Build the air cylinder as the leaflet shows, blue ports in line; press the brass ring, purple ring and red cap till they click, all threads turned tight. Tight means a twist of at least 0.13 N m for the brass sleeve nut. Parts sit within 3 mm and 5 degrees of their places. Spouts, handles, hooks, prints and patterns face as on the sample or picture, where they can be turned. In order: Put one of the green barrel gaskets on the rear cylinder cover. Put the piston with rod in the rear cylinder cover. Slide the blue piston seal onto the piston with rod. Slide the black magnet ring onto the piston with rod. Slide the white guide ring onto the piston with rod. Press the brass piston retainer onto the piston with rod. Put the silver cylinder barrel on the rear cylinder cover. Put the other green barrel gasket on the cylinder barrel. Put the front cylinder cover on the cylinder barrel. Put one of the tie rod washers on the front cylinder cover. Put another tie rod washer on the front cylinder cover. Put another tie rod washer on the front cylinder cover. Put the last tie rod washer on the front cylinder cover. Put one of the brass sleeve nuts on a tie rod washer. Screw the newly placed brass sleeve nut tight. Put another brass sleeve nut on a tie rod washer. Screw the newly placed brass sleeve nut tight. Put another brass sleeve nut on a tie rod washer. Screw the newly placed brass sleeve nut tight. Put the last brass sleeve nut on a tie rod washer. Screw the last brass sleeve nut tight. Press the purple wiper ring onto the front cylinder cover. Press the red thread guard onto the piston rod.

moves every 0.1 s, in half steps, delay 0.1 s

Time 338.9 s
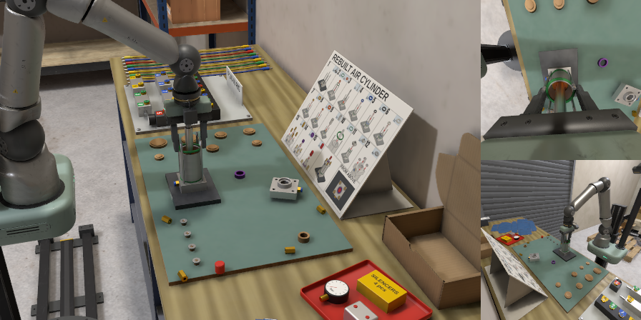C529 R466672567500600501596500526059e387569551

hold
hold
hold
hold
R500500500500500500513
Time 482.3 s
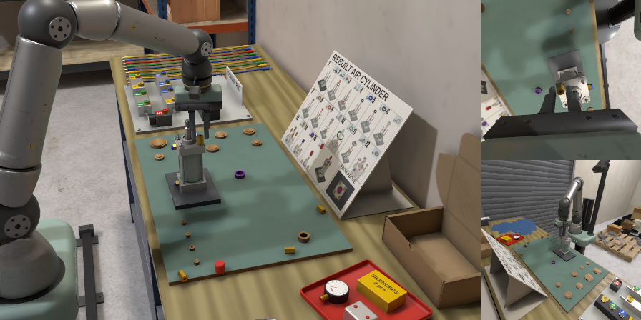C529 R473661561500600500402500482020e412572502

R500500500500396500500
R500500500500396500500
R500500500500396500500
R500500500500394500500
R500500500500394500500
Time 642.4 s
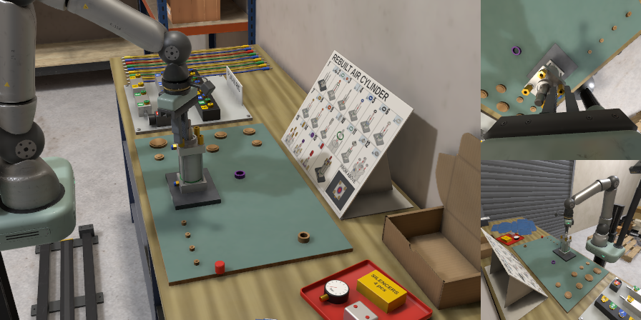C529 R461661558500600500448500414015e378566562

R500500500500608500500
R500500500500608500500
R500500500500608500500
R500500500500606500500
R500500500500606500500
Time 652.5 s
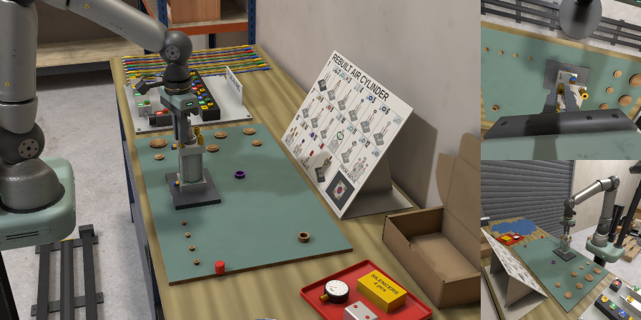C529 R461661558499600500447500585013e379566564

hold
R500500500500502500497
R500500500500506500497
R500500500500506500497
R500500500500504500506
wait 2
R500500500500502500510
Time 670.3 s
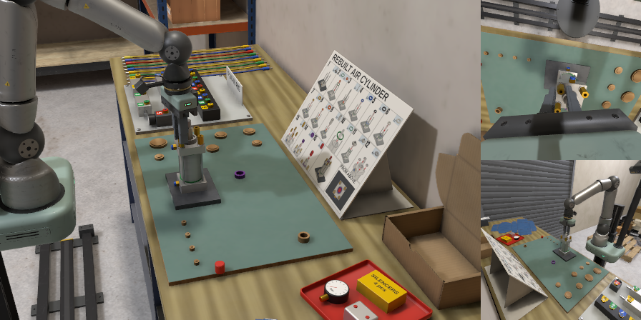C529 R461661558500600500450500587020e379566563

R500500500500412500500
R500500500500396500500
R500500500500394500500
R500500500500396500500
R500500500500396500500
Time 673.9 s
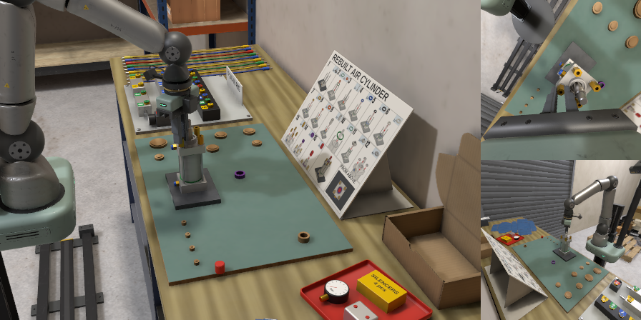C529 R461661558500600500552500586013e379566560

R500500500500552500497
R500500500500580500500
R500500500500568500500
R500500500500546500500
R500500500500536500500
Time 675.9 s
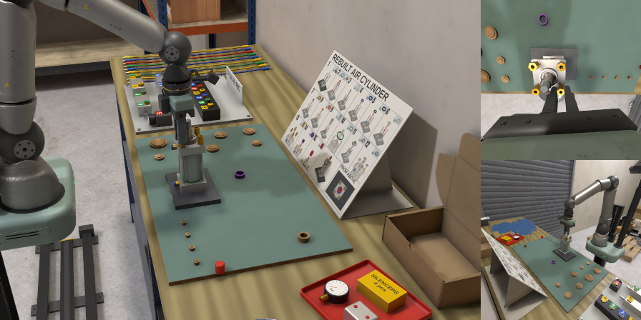C529 R461661558500600500533500405014e378566562

R500500500500570500500
R500500500500586500500
R500500500500568500500
R500500500500544500500
R500500500500536500500
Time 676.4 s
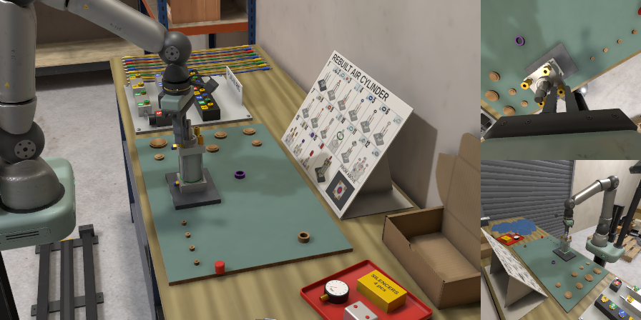C529 R461661558500600500473500404014e378566562

R500500500500534500500
R500500500500532500500
R500500500500542500497
R500500500500570500506
R500500500500586500500
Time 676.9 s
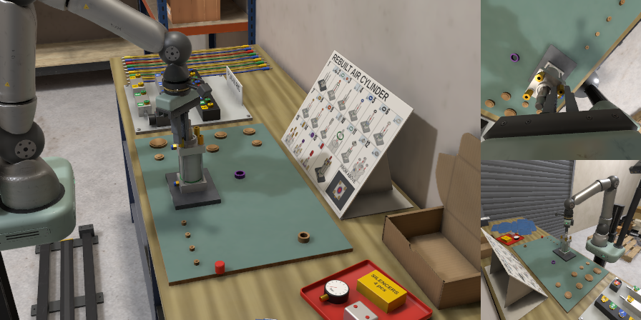C529 R461661558500600500439500421014e379566562

R500500500500476500506
hold
hold
hold
hold
R500500500500536500500
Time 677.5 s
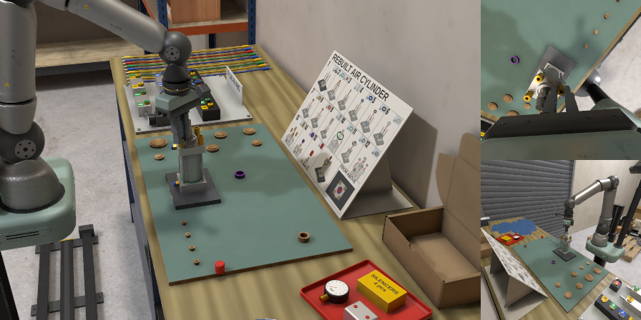C529 R461661558500600500441500420014e379566562

R500500500500570500500
R500500500500580500500
R500500500500580500500
R500500500500580500500
R500500500500580500500
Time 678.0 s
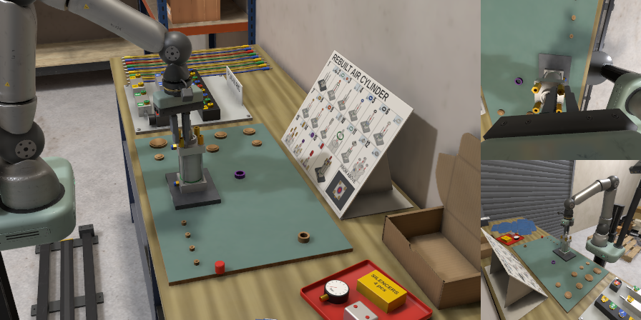C529 R461661558500600500407500464015e379566562

R500500500500580500500
R500500500500572500506
R500500500500546500506
hold
hold
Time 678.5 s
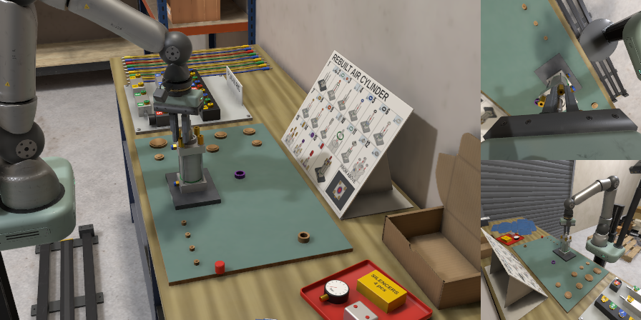C529 R461661558500600500404500527014e379566563

R500500500500502500500
hold
hold
R500500500500502500510
R500500500500502500506
hold
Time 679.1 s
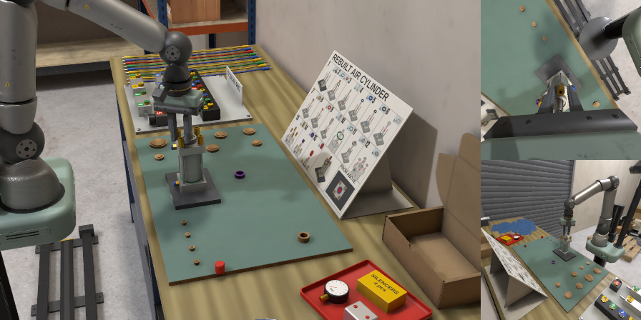C529 R461661558500600500404500529024e379566563

hold
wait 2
R503480500500498500500
R508460499501494498500
R527460498501482498500
R542472497500468500500
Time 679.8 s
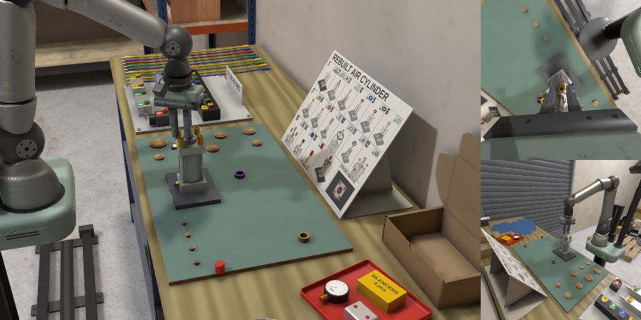C529 R462657558500600500404500527020e378566562

R552480497499464502500
R552482495498464499500
R552484497500462500500
R551486499500462500500
R549494502500464500500
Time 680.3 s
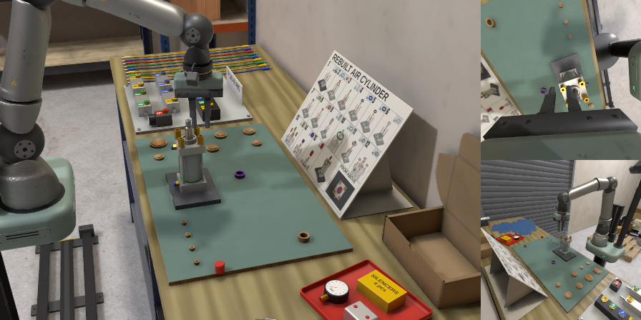C529 R475651557500600500400500494020e389569567

R545502507500464500522
R543514513501464498500
R538524516501464498500e537518518
R530538523500464500500
R526554532500464500500
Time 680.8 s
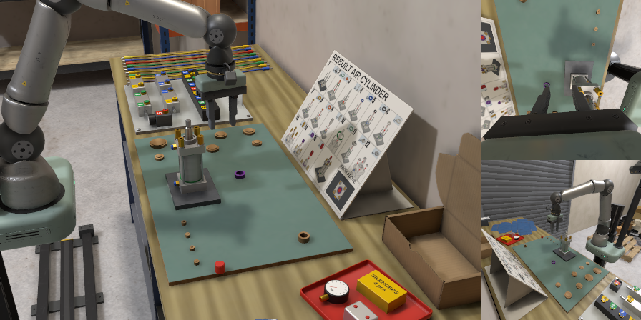C529 R488653559500600501408500460042e400574571

R520572540500464500500
R516584548500464500500
R515590552501464498500
R515590549501464498500
R514588548500464500500
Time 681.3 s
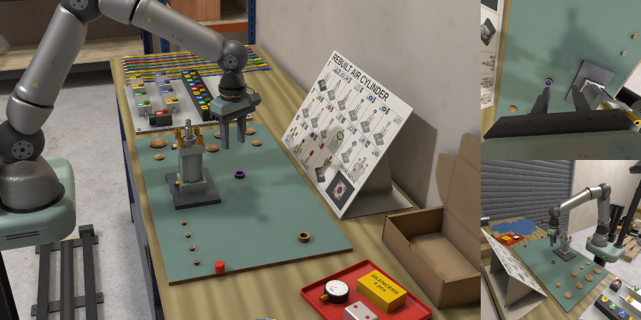C529 R494673571500600501428500431042e410580576

R514584548500466500500
R511566539501474498500
R508544526501482498500
R503522512
R502508504500498500500
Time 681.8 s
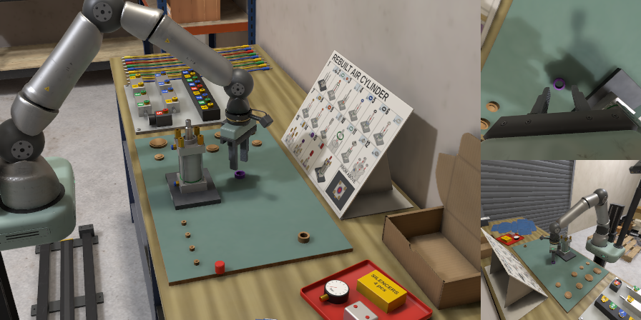C529 R497693582500600501450501414042e419587581

hold
hold
hold
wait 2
R500514500
R500528500
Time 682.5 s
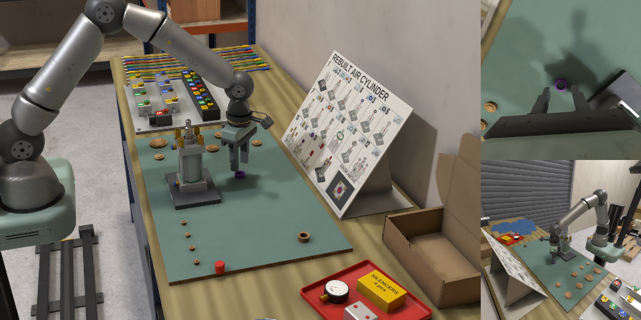C529 R497694582500600501451501413042e420588581

R500532500
R500524500
R500512500
hold
hold
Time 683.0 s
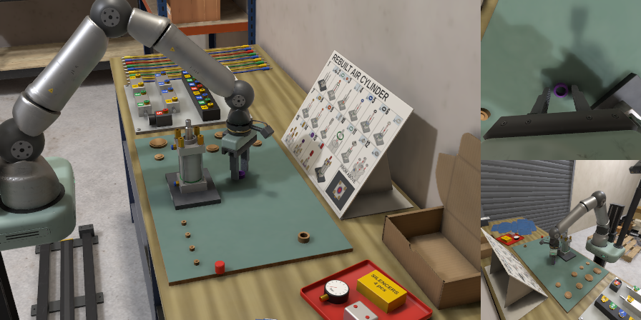C529 R497700582500600501451500413042e423590582

R500500500500498500460
R500500500500498500460
R500500500500500500472
hold
hold
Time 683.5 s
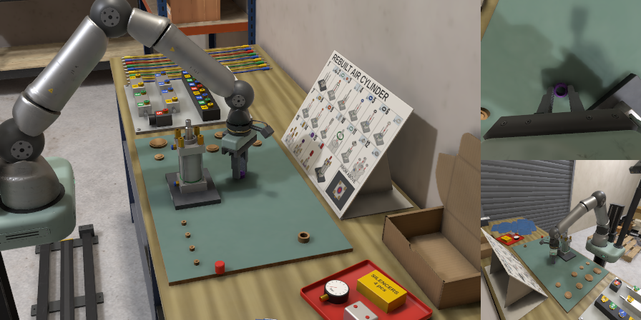C529 R497700582500600501451501413027e423590581

hold
R500490500
R498476499
R497458498500498500500
R495442496500496500500
R484426491500490500500
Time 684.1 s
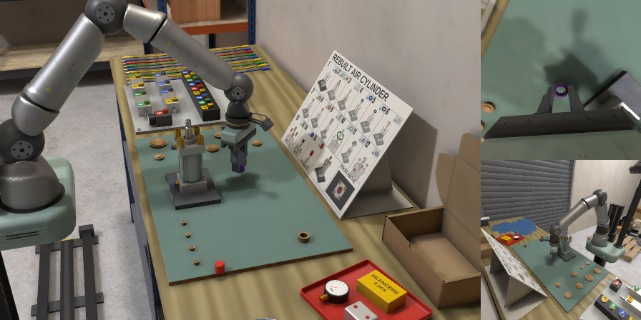C529 R497693582500600501452501412027e420588581

R475414486500482500500
R469406484500478500500
R468404483499476502500
R466402482499476502500
R466404482500476500500
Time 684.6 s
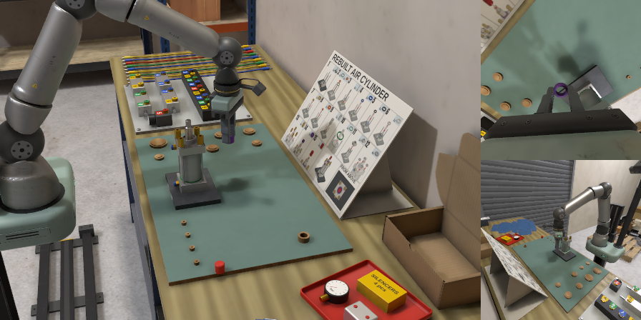C529 R489668578500600501469500405027e407577574

R463414479500474500500
R457426477499470502500
R453446476499466502500
R449464474500464500500
R451482472500464500500
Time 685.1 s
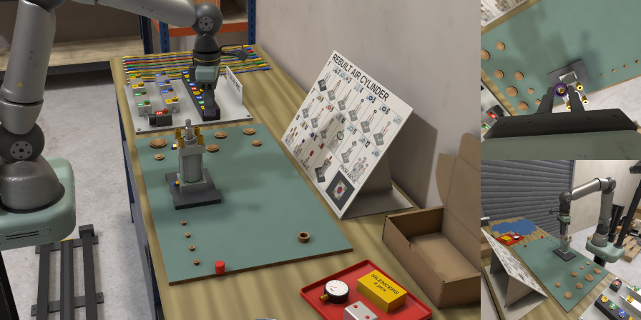C529 R477648572500600500498500400027e391570567

R452492474500466500500
R457500477500468500500
R465504480499474502500
R481504488499486502500
hold
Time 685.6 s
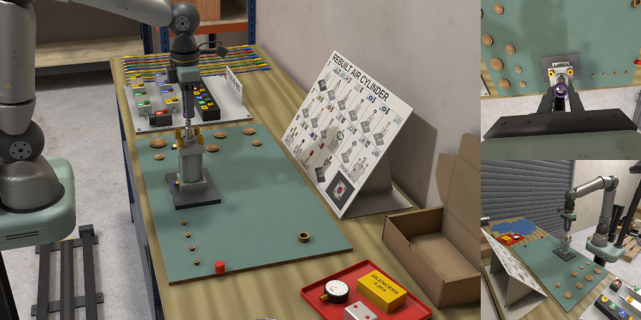C529 R466647566500600500526500404027e379566561

R500500500
hold
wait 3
R500508500
R501516498
R501524498
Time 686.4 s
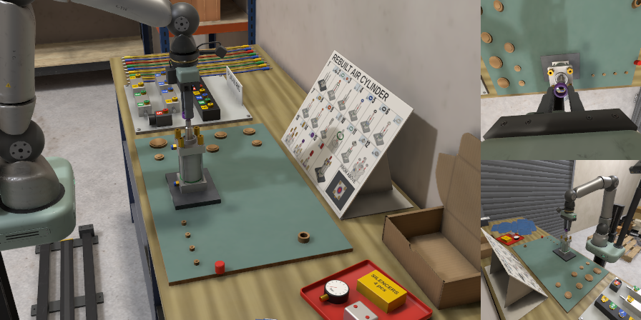C529 R466648565500600500527500404027e378566561

R500530500
R500534500
R500536500
R500532500
R500526500
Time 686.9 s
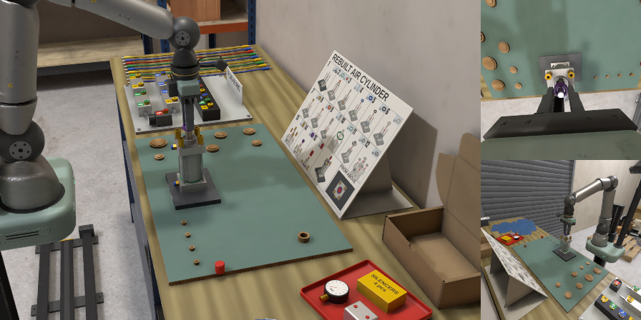C529 R466656565500600500527500404027e381567562

R500520500
R500516500500498500500
R500510500
hold
hold
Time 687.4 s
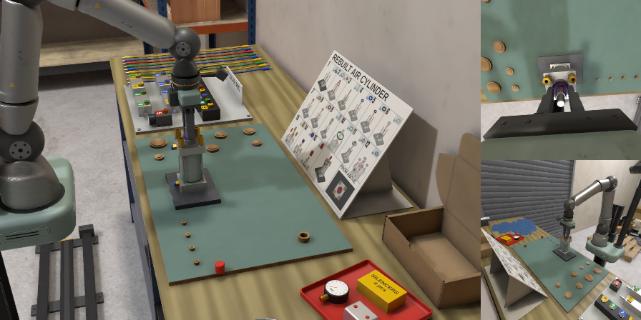C529 R466661565500600500527500404027e383567562

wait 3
R500504500
R500510500
R500514500
R500514500
hold
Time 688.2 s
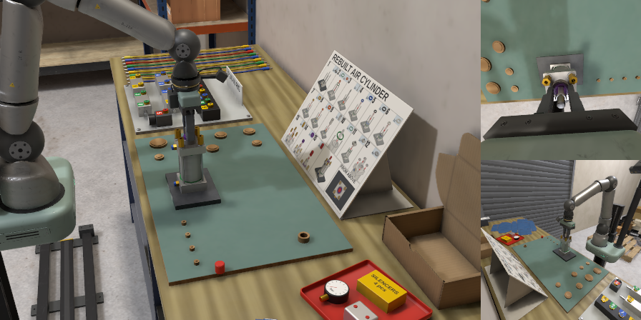C529 R466662565500600500528500404027e383567562

hold
hold
R500508500
R500502500
R500500500
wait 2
R500502500500500500510
hold
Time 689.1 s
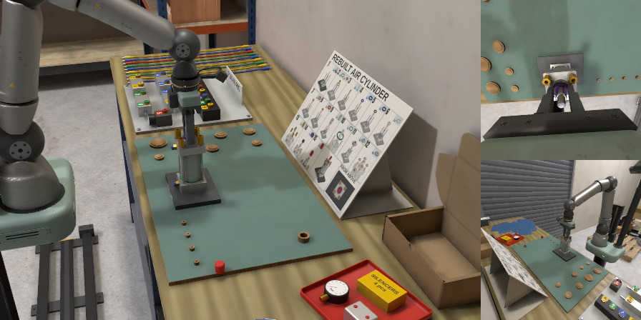C529 R466662565500600500528500404027e383567562

hold
hold
hold
hold
hold
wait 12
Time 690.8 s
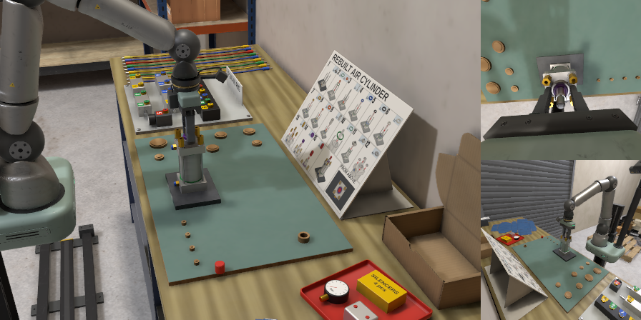C529 R466662565500600500528500404037e383567562

hold
R500480500
R501456498
R500430497
R503416490
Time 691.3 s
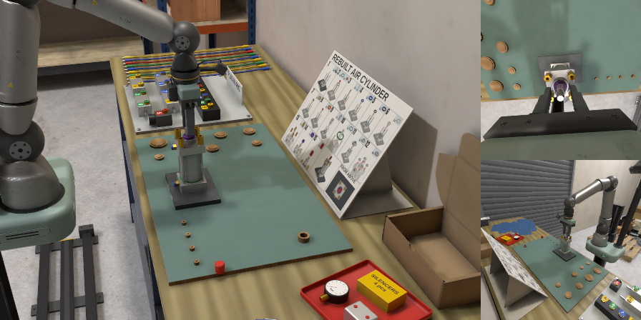C529 R466656565500600500528500404037e381567562

R510426460
R518446431
R524468413
R525488408
R525516408
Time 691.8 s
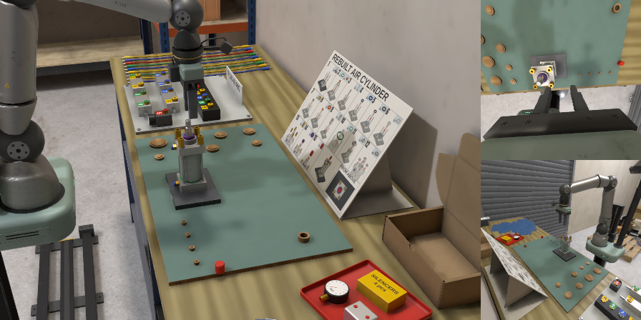C529 R470640549500600500528500404037e380567559

R521540413500500500497
R521556420
R520564425
R519568429
R519568429e559522492
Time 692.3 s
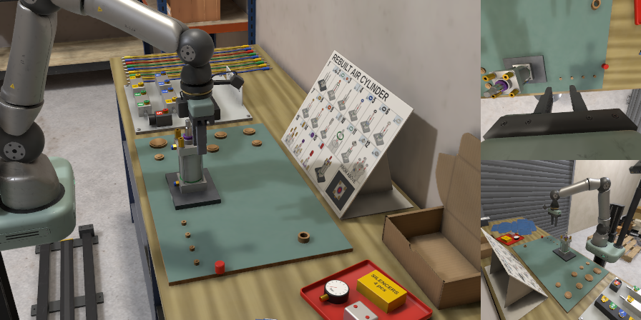C529 R476653526500600501528501404034e393570557

R518566428
R519566429
R519568426
R519568429
R519566429
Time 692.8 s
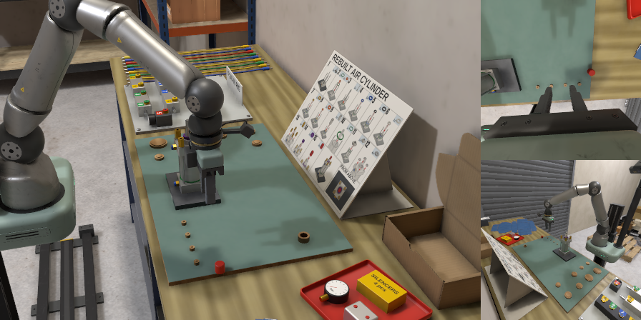C529 R481672506499600501528501404034e409577552

R519566429
R519566429
R517562435
R512548449
R510534464
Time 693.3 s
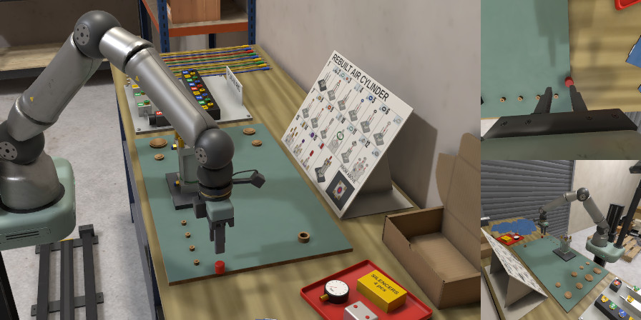C529 R486690487499600501528501404034e424589541

R505516484
R501504496
hold
hold
hold
hold
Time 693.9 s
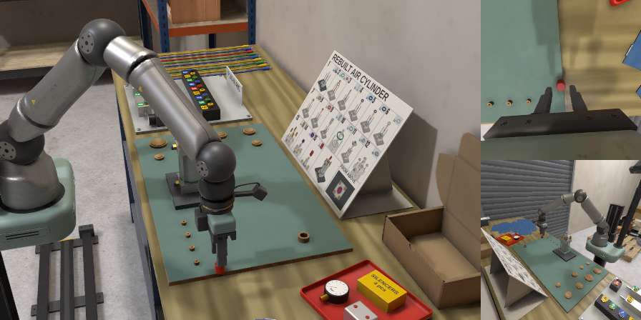C529 R486693484500600500528500404034e427593537

hold
R500518500
R500534500
R500534500
R498524499
R498514499
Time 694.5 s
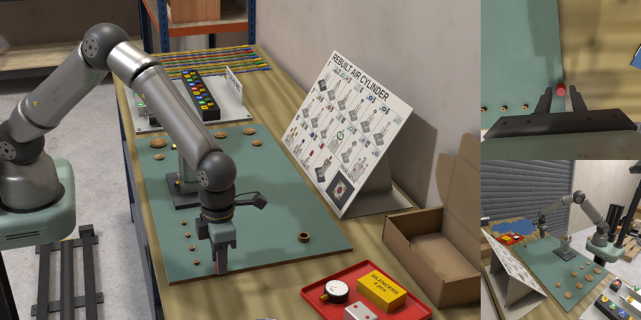C529 R486699484500600500528500404034e428595537

hold
hold
R500498500500500500466
hold
R500500500
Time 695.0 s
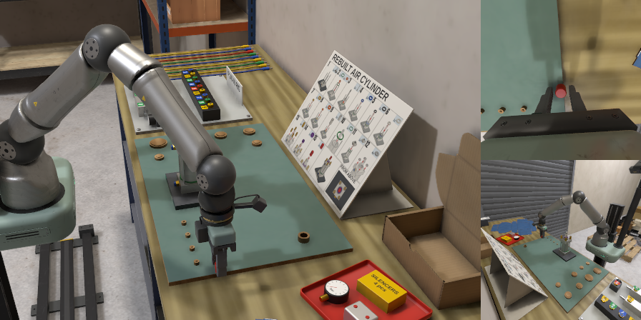C529 R486700484500600500528500404020e429595536

hold
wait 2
R500490500
R500476500
R500460507
R497446518
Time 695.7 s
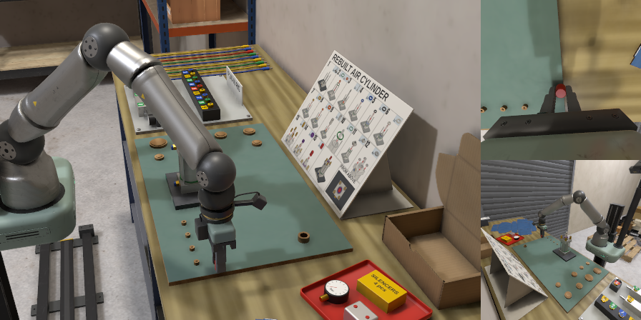C529 R486698484500600500528500404020e428594537

R488440541
R483438565
R482438577
R480436578
R479436577e446460547
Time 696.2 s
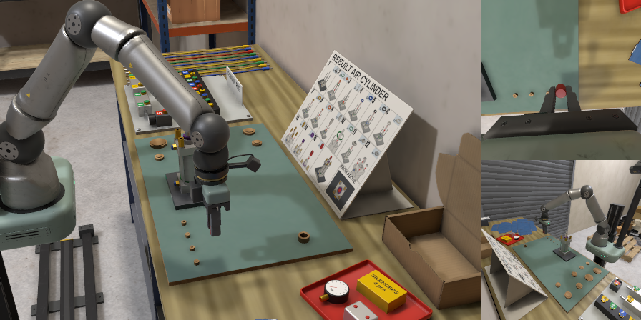C529 R483682497500600500528500404020e418583546

R479436580
R481436581
R479436580
R478436579
R479436580
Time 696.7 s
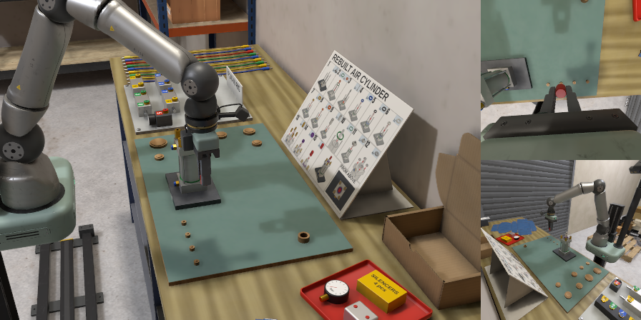C529 R477664519500600500528500404020e401573556

R480438583
R478444584
R476454587
R477464593
R477480596
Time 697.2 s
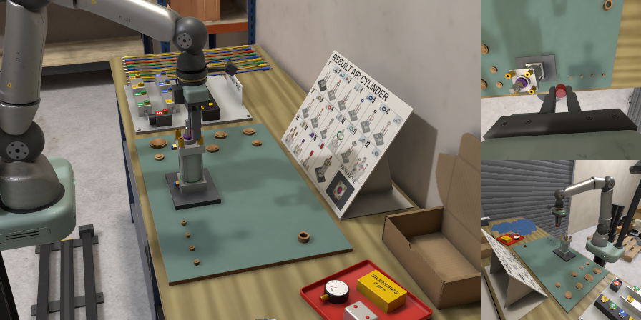C529 R471648543500600500528500404020e385568560

R477492593
R480500573
R487504550
R493504525
R498502509
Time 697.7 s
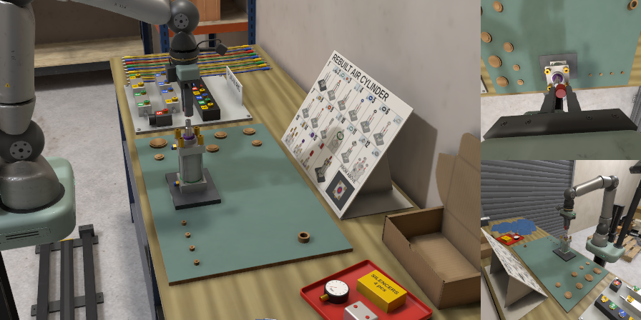C529 R466645564500600500528500404020e378566561

hold
hold
hold
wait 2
R500506500
R500512500
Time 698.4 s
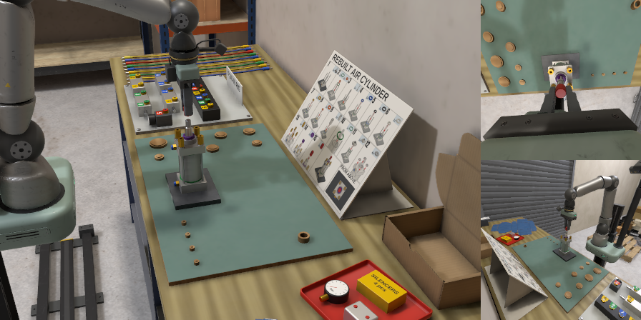C529 R466646565500600500528500404020e378566561

R501516498
R500518500
R500518500
R500518500
R500518500
